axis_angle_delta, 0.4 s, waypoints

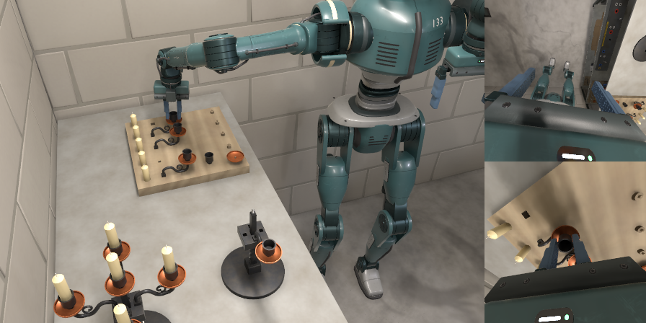R -71 -683 959, 1 -6 -100, 5 100 -6, 28. L 417 -4 1257, 0 0 -100, 0 -100 0, 110. Base. Camera 1214 -563 1780, -77 7 -63, 10 99 -2

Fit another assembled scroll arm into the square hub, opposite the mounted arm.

right position: 0.0 0.1 2.4; gripper: 0.0
left position: 0.0 0.0 0.0
base: 0.0 0.0 0.0
